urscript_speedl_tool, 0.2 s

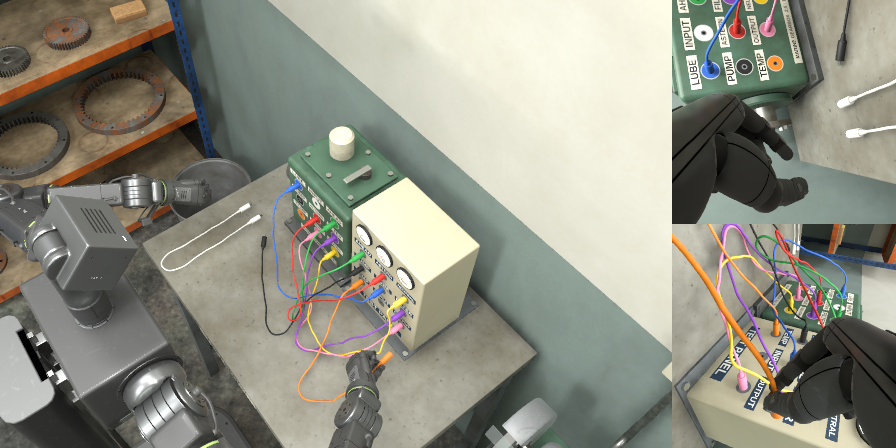R 74 1305 570, 64 59 50, -62 0 79, 0, tips 12 31 105, 14 45 106, 5 37 54, -8 36 48, -18 34 44. L -363 1318 1054, 14 67 73, -98 -1 20, 9, tips 12 -24 104, 13 -55 105, 5 -36 62, -8 -34 56, -18 -33 50. Base. Camera 1464, -1 81 59, 100 1 0

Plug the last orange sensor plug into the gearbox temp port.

speedl(in_tool([-0.020, 0.162, -0.059, 0.00, 0.00, 0.00]), a=5) # right
rq_move(254) # right
set_thumb([-0.004, -0.017, 0.009]) # right
set_index([0.000, 0.015, 0.005]) # right
set_middle([0.000, 0.000, 0.011]) # right
set_ring([0.000, -0.006, 0.011]) # right
set_little([0.004, 0.000, 0.005]) # right
speedl(in_tool([0.000, 0.000, 0.000, 0.00, 0.00, 0.00]), a=5) # left
rq_move(225) # left
set_thumb([0.000, 0.000, 0.000]) # left
set_index([0.000, 0.000, 0.000]) # left
set_middle([0.000, 0.000, 0.000]) # left
set_ring([0.000, 0.000, 0.000]) # left
set_little([0.000, 0.000, 0.000]) # left
set_base([0.000, 0.000, 0.00])
